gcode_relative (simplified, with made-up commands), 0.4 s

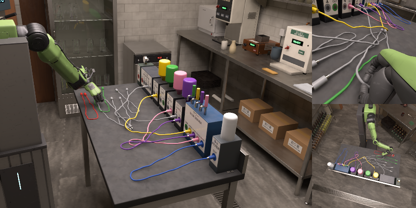R 362 -540 21, 8 -34 -94, -99 -17 -2, 0, tips 18 36 107, 19 54 108, 6 44 67, -10 42 59. Base. Camera -1362 -20 845, 80 -43 -42, -46 -89 4

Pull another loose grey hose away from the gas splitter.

G91 G1 X-0.5 Y0.2 Z7.4 A-1.7 B-2.0 C2.3 S0.0
